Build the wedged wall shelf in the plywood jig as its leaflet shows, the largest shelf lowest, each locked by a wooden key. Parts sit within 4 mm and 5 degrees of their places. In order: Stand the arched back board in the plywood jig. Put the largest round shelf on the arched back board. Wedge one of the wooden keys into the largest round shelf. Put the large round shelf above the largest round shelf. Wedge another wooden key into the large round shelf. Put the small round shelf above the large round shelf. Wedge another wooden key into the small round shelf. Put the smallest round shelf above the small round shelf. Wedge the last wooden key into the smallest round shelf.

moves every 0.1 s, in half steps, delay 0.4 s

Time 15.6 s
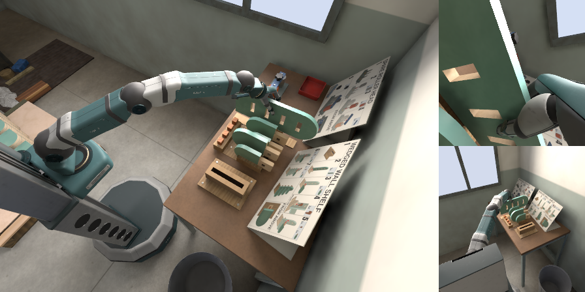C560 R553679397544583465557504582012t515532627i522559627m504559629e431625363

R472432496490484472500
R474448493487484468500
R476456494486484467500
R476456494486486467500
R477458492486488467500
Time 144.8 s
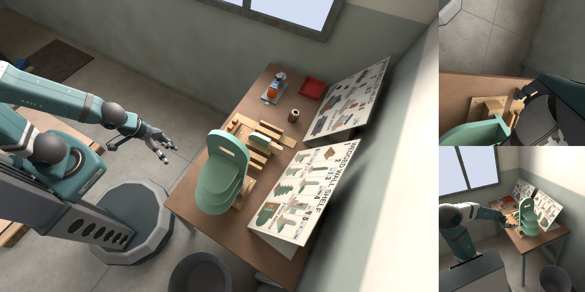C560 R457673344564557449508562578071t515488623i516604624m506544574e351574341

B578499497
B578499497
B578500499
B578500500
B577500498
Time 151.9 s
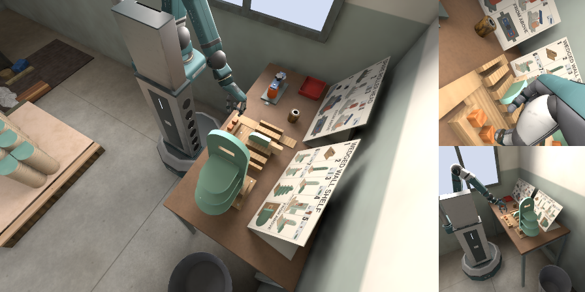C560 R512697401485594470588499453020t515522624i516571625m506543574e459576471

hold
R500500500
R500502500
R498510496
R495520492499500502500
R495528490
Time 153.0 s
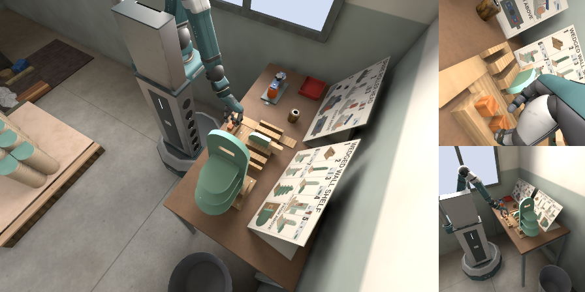C560 R510709395484594468587498450020t515522624i516571625m506543574e467581457

R500500500
hold
Rt500505500i499496500
hold
Rt500505500i500496500
Rt500504500i500495500
Rt500503500i500495500
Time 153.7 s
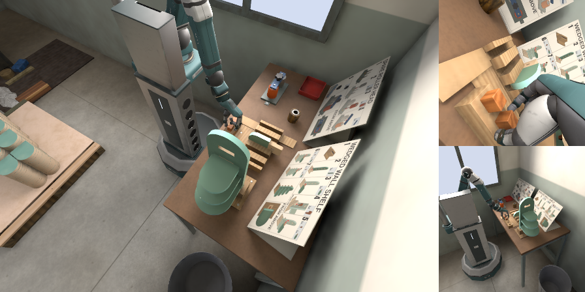C560 R509712394484593468586498450020t515522624i516571625m506543574e469583453

Rt500503500i500495500
Rt500504500i501495500
Rt500502499i501497499
Rt500507498i501492497m500500498
Rt501512496i502488495m500500497
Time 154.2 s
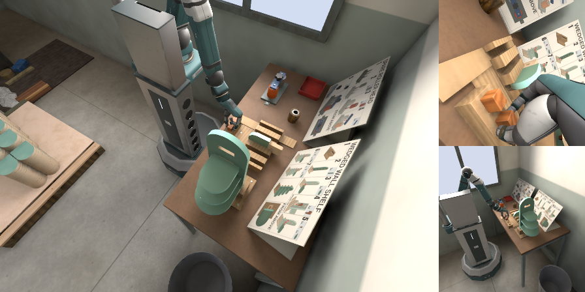C560 R509712394484593468586498450010t515529624i515564626m506543574e469583453

Ri501489496
Rt501513497m500500497
Rm500500497
Ri502489497m500500497
Rm500500497
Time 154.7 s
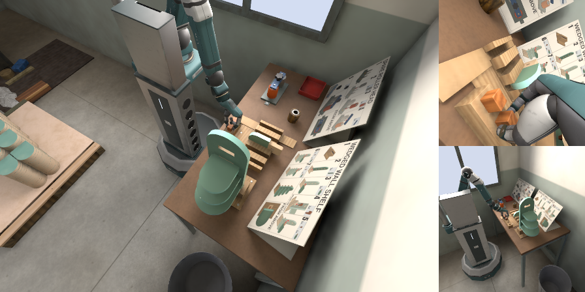C560 R509712394484593468586498450008t515530624i516562625m506543572e469583453

R500498500
R500488500m500500497
R500476500
R500464500m500500497
R500456500
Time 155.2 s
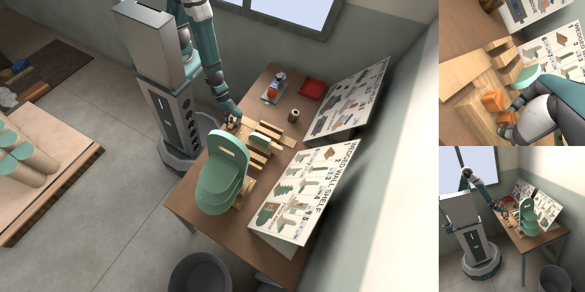C560 R509712394484593468586498450008t515531624i516562625m507544568e469583454

R500442500
R500426500m500501498
R500412500
R501402498
R504398498
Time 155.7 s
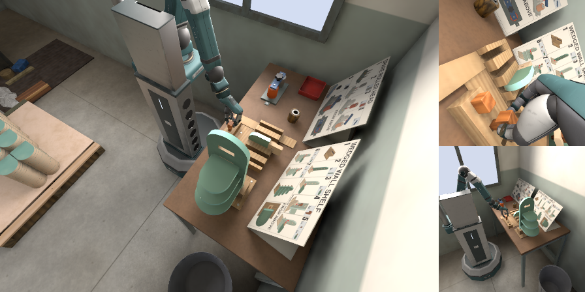C560 R509704394484593468586498450007t515531624i516562625m507544564e463579462

R508398495
R520402487
R536408478503498499500
R552418467503496499500
R563426462503496499500
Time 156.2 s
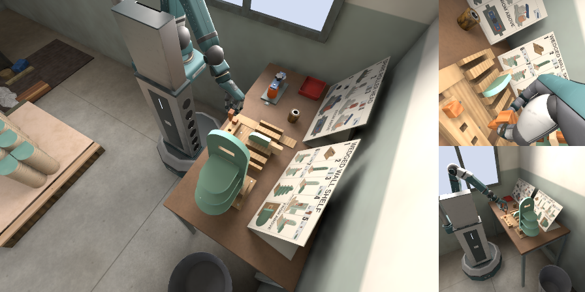C560 R510680394484593468587498450008t515531624i516562625m507545562e451574479

R568432461503496499500
R568434461503496499500
R565436463503496499500t502512497
R557444468
R541458477501498498500
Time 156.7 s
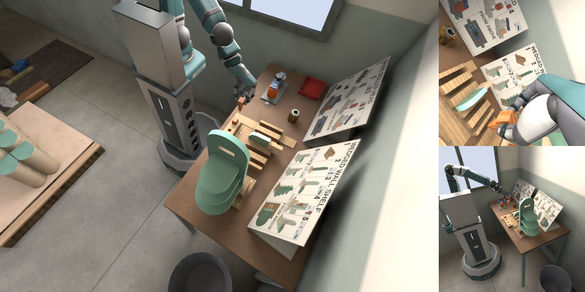C560 R521658387485594470588498452008t515531624i516562625m507545562e453574477

R528474487
R513488494
hold
hold
hold
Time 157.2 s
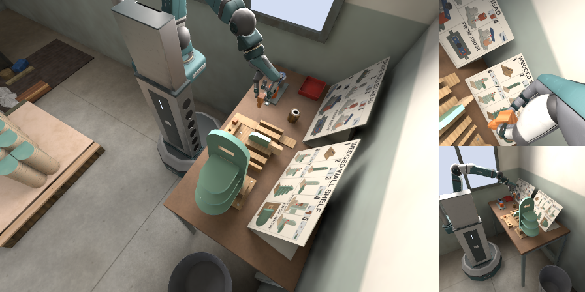C560 R535644379486595471589499454008t516531624i516563625m507545562e460576470

B496500498
B484500493
B468500487
B455501482
B448501479
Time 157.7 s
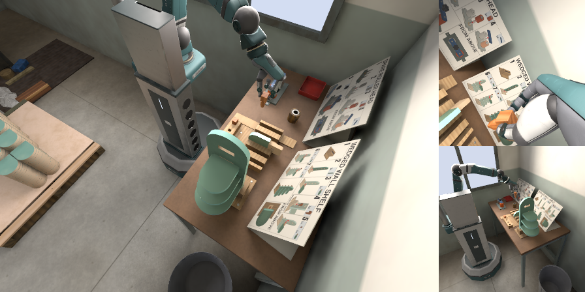C560 R536643378486595471589499454008t516531624i516563625m507545562e460576469

B448501480
B455501484
B469500488
B486500495
R504498505
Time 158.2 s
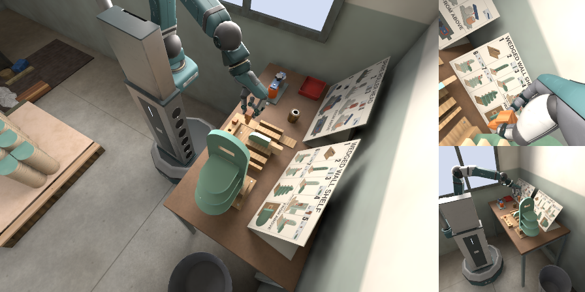C560 R517643354485595472586499449008t516531624i516563625m507545562e447576450

hold
hold
hold
hold
hold
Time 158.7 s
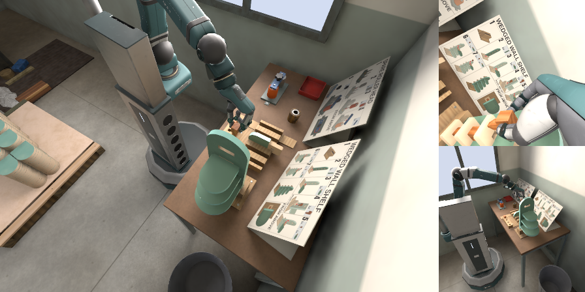C560 R510643346484595472585499447008t516531624i516563625m507545562e442576443

hold
R498504489499500502500
R494508477
R491514463496500502500
R488518456495500504500
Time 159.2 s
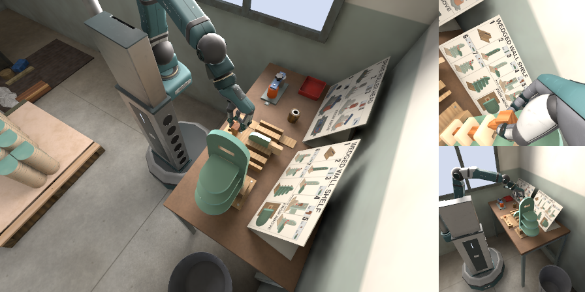C560 R510643346484595472585499447008t516531624i516563625m507545562e442576443

R488518459495500504500
R490522467
R493522481496500502500
R495522492
R497522498
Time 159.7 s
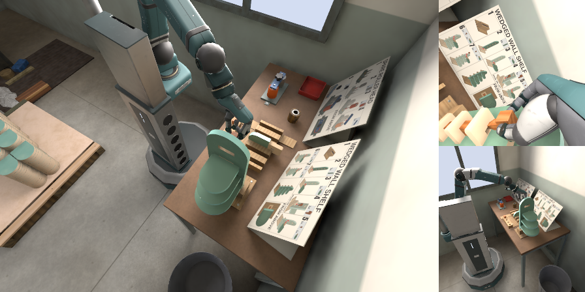C560 R508646337481594470585500447008t516531624i516563625m507545562e444578438

R498522499
R498522499
R500522500
R500522500
R500522500
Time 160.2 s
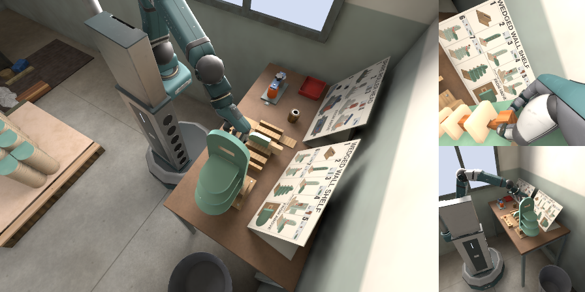C560 R507652334481593468585500447008t516531624i516563625m507545562e445579435

R500518500
R500516500
hold
hold
hold
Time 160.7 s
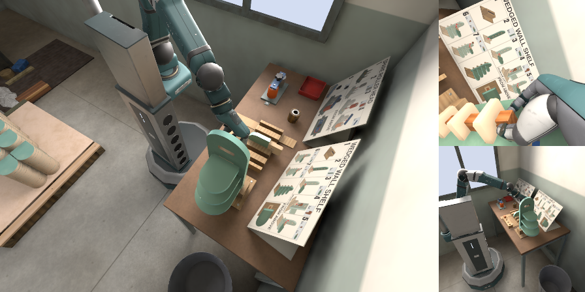C560 R507658334481593468585500447008t516531624i516562625m507545562e446579434

R500502500t501506498i501494498
Rt500499500i500499500
Rt500498500i500502500
Rt500496500i500504500
Rt500493500i500507500m500499503
Ri500507500m500499507
Rt500496500i500504500m500499509
hold
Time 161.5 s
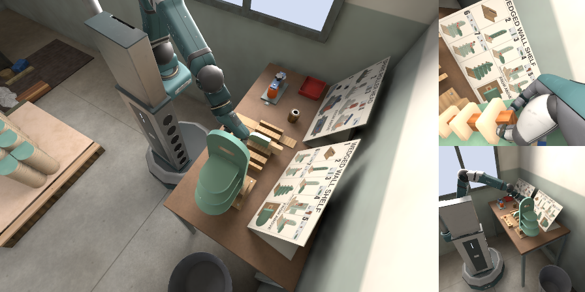C560 R507659334481593468585500447011t516529624i516564625m507545562e446580433

Rm500500505
R502498501i499500500
R501496503m500500502
R501494503
R503482507
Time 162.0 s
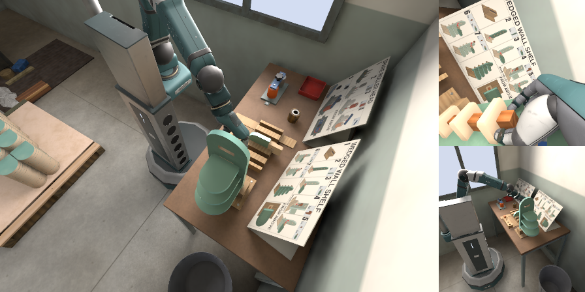C560 R507659334481593468585500447019t516523624i516571625m507543571e446579433

R507462512500498500500
R500456526501496503500
R485468545503492507500
R468494563505490510500
R454520575506490513500
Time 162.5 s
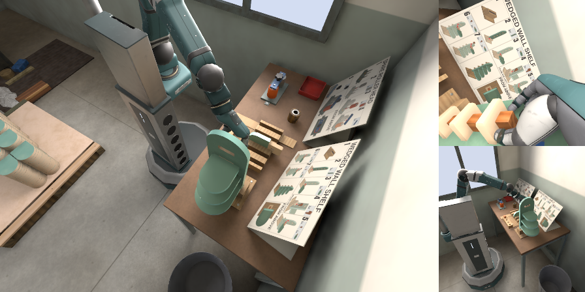C560 R507656335481593468585500448020t516522624i515571625m507543574e446579435

R444536578505488515500
R441542579505488515500
R443544577507488514500
R443544577507488514500
R444542575507490514500
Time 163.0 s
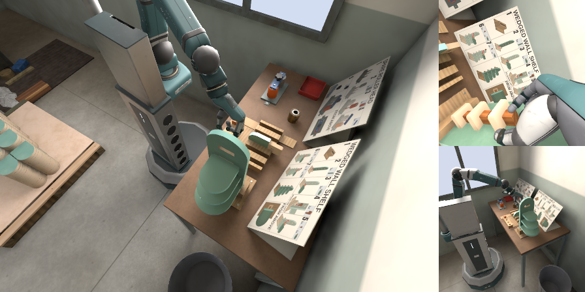C560 R500654349476592469589508454020t516522624i515571625m507543574e438575448

R446540572506490513500
R457532558505492510500
R472522539505494508500
R484512521
hold
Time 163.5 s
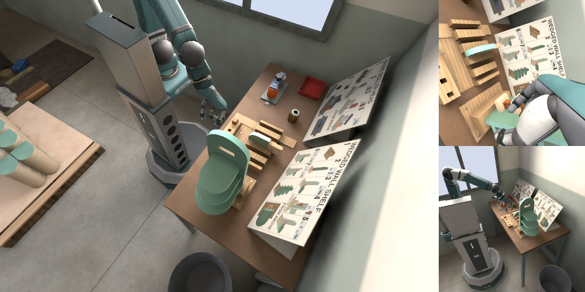C560 R485665370468590470591520465020t516522624i515571625m507543574e429574461

R499500502502500501500
R500500500
hold
Ri500502500m500500501
Rt499492502i501510502m499501510
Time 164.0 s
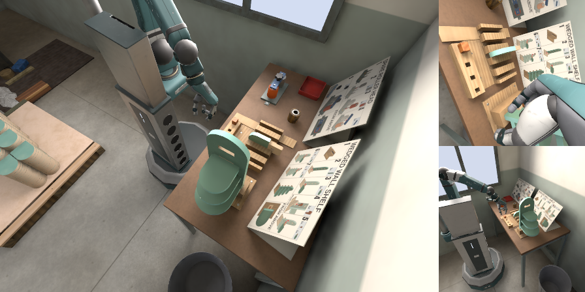C560 R479669377466589471592525469020t516522624i515571625m507543574e427574464

Rt499480502i502522502m498513534
Rt500471499i504528499m496544548
Rt500473497i502523497m498558540
Ri504514497m500545519
Rm501524502
Rm501512499
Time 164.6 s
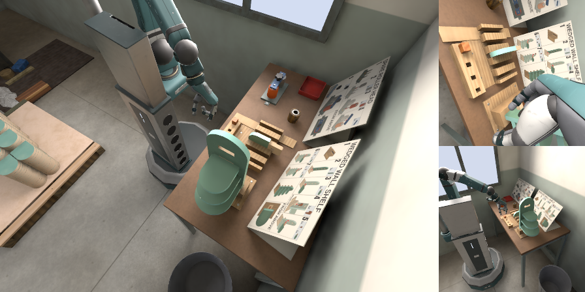C560 R479669377465589471592526469033t515515626i516582627m506544586e427574464

Ri501501500
hold
B500500505
B500500519
B500500536
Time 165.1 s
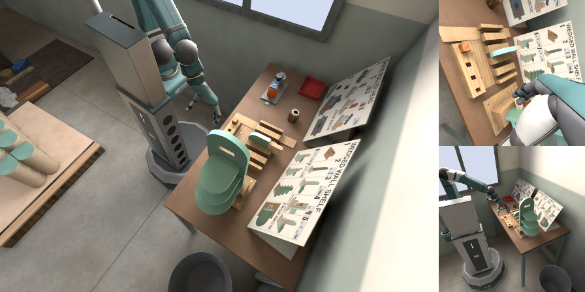C560 R479669377465589471592526469096t515488623i521605624m504604625e427574464

B500500546
B500500544
B500500530
B499500512
B494500500
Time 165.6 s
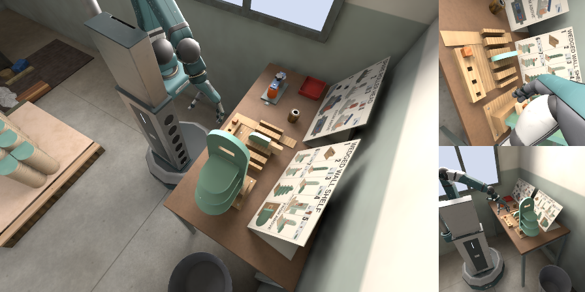C560 R484669381467589469593526475096t515488623i521606624m504607625e426574465

B487500498
B480500498
B473500499
B466500498
B459500499
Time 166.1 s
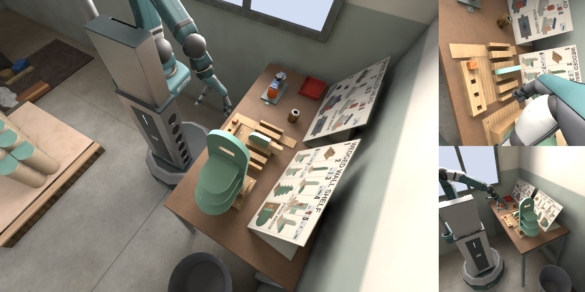C560 R488669385470589466595526482096t515488623i521606624m504607625e424574464

B453500498
B447500499
B442500499
B438500499
B434500498
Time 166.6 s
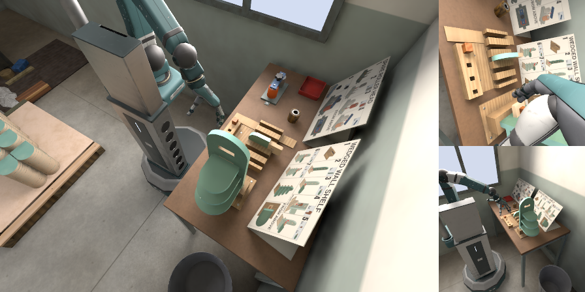C560 R479669370469589466595526482096t515488623i521606624m504607625e414574447

B431500498
B428500499
B426500499
B425500499
B424500498
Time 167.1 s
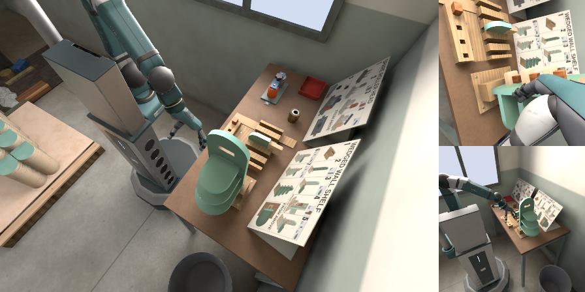C560 R463669342469589467595526481096t515488623i521606624m504607625e397574418

B425500498
B425500499
B427500499
B430500499
B434500498
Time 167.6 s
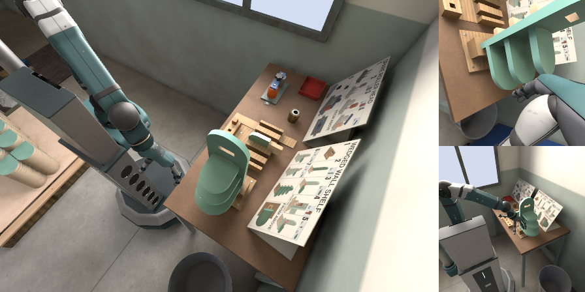C560 R442669308469589467595526481096t515488623i521606624m504607625e377574385

B437500499
B441500499
B446500499
B452500499
B458500499
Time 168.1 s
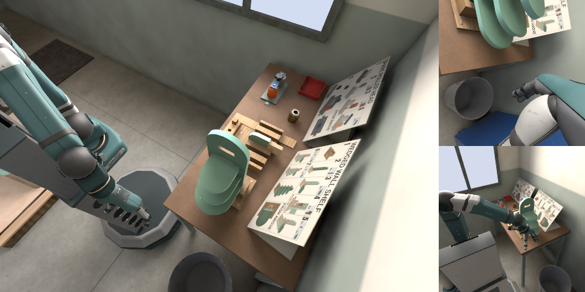C560 R423669277469589467595526480096t515488623i521606624m504607625e359574354

B465500499
B471500500
B478500500
B485500500
hold
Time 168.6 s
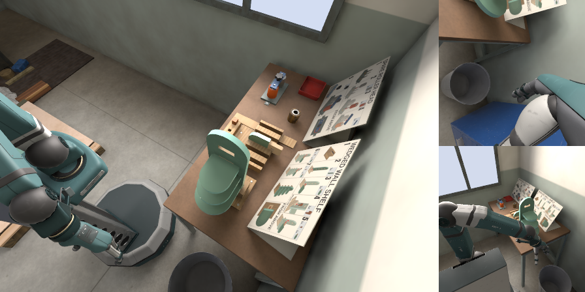C560 R409669254469589467595526480096t515488623i521606624m504607625e346574333

hold
hold
hold
hold
hold
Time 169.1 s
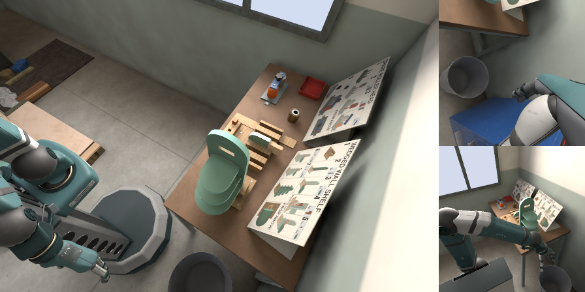C560 R405669247469589467595526480096t515488623i521606624m504607625e343574328

R508502513500496500500t500502501i500498501m500497500
R517504528498490499500t500511501i500488501m500488500
R532508554497482498500m500488500
R545510574498476496500t500512501i500488500m500488500
R555514588496470495500t501509501i500489500m500488500
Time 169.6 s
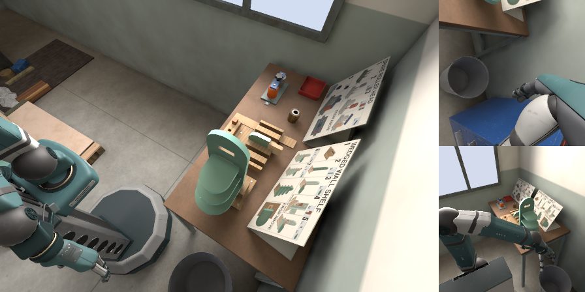C560 R405669248469589467595526480096t515488623i521606624m504607625e343574328

R561514597497466493500i500488500m500488500
R562514603497464493500t500503498i500488500m500488500
R564514604499464494500t500507499i500488500m500488500
R564516604500466493500t500509499i500488500m500488500
R564516606500466493500t500511500i500489500m500488500
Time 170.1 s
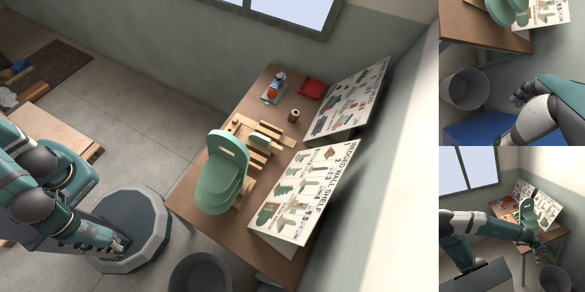C560 R415672263479589459597523499070t515503626i521588625m505589625e337575330

R564516606500466493500t500511500i500495500m500495500
R563516605500466493500t500511500i500496500m500495500
R563514605500468493500t500511500
R563514605500468493500t500508499i500492499m500495499
R563514605503470492500t500503500i500499500m500499500
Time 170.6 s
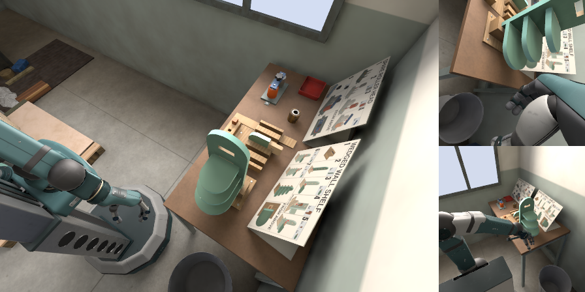C560 R431675288497588453594518529041t515514624i521570625m505570625e338574326

R562516607503472492500t500509498i500494498m500497499
R560516606503474492500t500501500i500503500m500501500
R560516606503474492500
R561514604503476492500t500497501
R561514604503478492500
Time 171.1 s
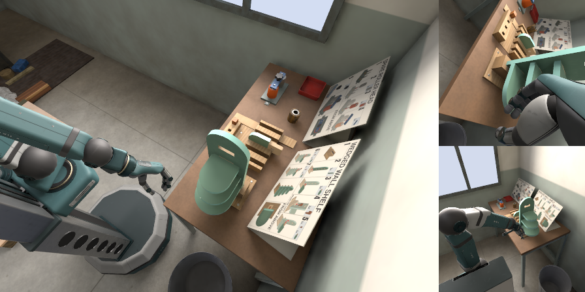C560 R448679312515588454584514553025t515526624i521565625m505566625e349574323

R559516603503480492500
R560516601503482492500
R565516597504484493500
R573516593504486493500
R581516584503488492500
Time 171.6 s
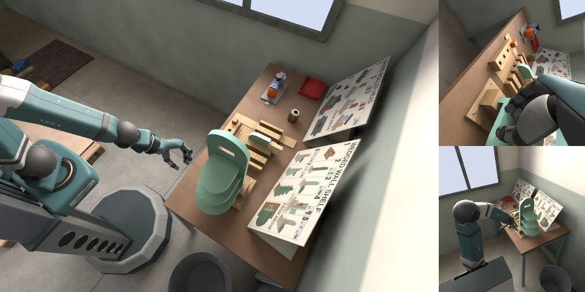C560 R464683337529587460571508570025t515527624i521567625m505567625e366576326

R589516572503492492500
R597518561503496492500
R600518551504498493500
R604518546503498492500
R606516543503500492500
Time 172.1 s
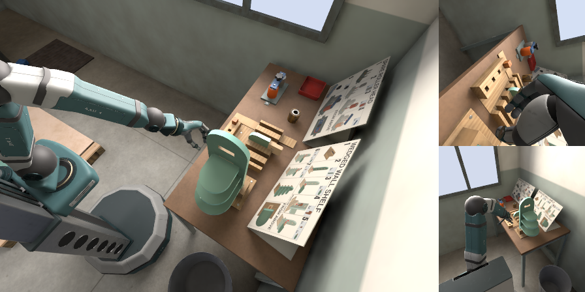C560 R481687357538586465563504578025t515527624i521567625m505567625e381582333

R605516540504500491500
R606518538
R602516538503500492500
R592516534503500492500
R569510526
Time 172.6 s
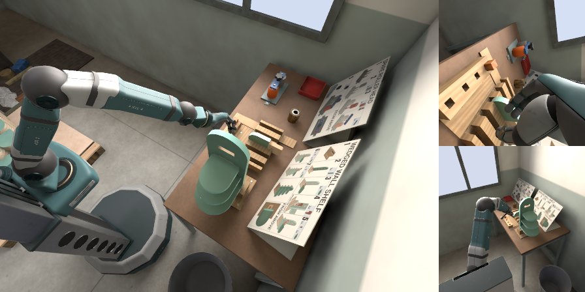C560 R510691371543585468561499579025t515527624i521567625m505567625e404598341

R544508517503500495500
R522502507
R508500503
hold
hold
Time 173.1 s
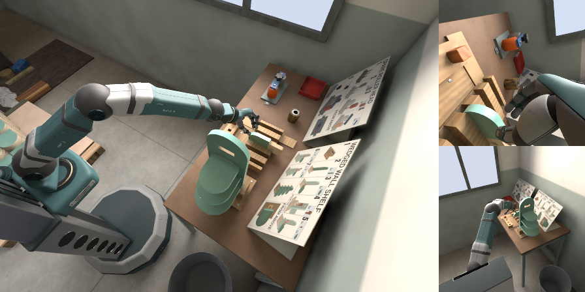C560 R532695379547583470561495579025t515527624i521567625m505567625e416615345

hold
R500500500500500500500
R501500498
hold
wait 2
R505510496
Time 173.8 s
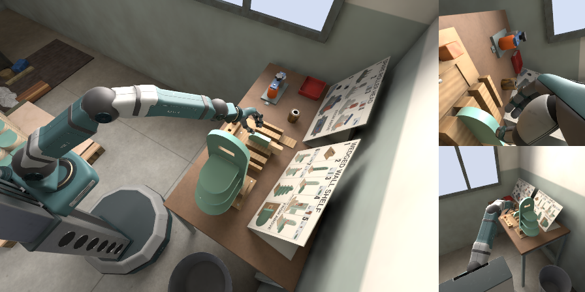C560 R534695380548583470561493579025t515527624i521567625m505567625e417616346

R513522492498500499500
R524540485498502499500
R529552481
R531554482499502497500
R528548483499502497500
R521536485498502499500
